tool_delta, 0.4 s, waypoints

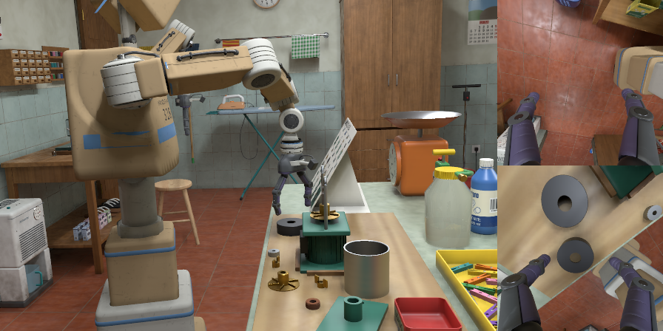R 104 375 1322, -1 100 -1, -78 -1 -63, 94, tips 0 -56 146, 0 55 147. L -270 239 2062, 0 100 0, 15 0 -99, 126, tips 0 75 146, 0 -74 147. Base. Camera 470, -1 19 98, 100 5 0

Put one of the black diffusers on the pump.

R480490525501500500501t500500500i500500500 L500500500500500500500 B500500500
